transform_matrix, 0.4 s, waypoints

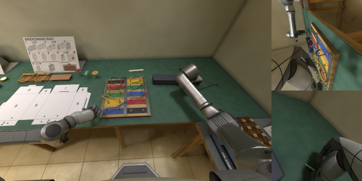R 692 -469 20, 1 -3 -100, 36 -93 3, 12, tips 16 30 122, 18 70 124, 7 47 80, -11 43 71. L 480 244 81, 87 9 -49, -10 99 0, 20, tips 15 -25 123, 17 -76 124, 7 -47 80, -11 -44 71. Base. Head -2 49. Camera 133 -2 629, 66 -3 -75, -4 -100 0
right matrix: 0.932 0.363 0.005 0.692 0.363 -0.931 -0.033 -0.469 -0.007 0.033 -0.999 0.020; gripper: 0.012; thumb: 0.016 0.030 0.122; index: 0.018 0.070 0.124; middle: 0.007 0.047 0.080; ring: -0.011 0.043 0.071
left matrix: -0.483 -0.104 0.869 0.480 -0.053 0.995 0.090 0.244 -0.874 -0.003 -0.486 0.081; gripper: 0.020; thumb: 0.015 -0.025 0.123; index: 0.017 -0.076 0.124; middle: 0.007 -0.047 0.080; ring: -0.011 -0.044 0.071
base: 0.000 0.000 0.000
head: -0.040 0.848

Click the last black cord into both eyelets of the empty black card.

right matrix: 0.930 0.368 0.013 0.692 0.368 -0.929 -0.042 -0.467 -0.003 0.043 -0.999 0.000; gripper: 0.002; thumb: 0.018 0.037 0.122; index: 0.019 0.062 0.124; middle: 0.006 0.047 0.078
left matrix: -0.480 -0.104 0.871 0.480 -0.044 0.995 0.095 0.245 -0.876 0.007 -0.482 0.082; gripper: 0.021; thumb: 0.016 -0.025 0.123
